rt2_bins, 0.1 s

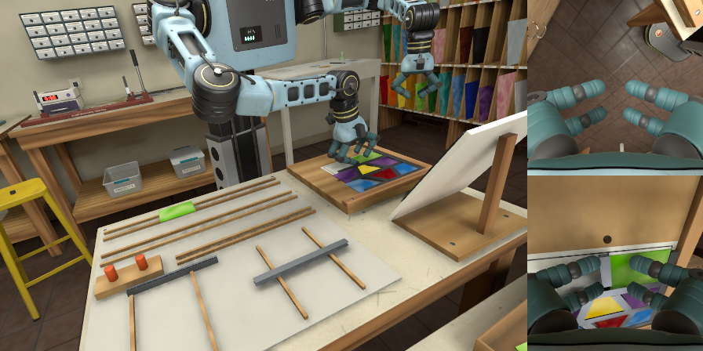R 380 73 868, 6 22 -97, 24 94 23, 28, tips 19 -22 109, 19 22 109, -19 22 109, -19 -22 109. L 397 333 979, 0 0 -100, -86 -51 0, 20, tips 19 18 109, 19 -18 109, -19 -18 109, -19 18 109. Base. Camera 818 -554 1211, -74 52 -43, 62 77 -13

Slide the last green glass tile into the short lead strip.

0 128 129 128 128 128 128 191 128 128 128 128 128 128 128 128 128 128 128 128 128 128 128 128 128 128 210 128 128 128 128 128 128 128 128 128 128 128 128 128 128 128
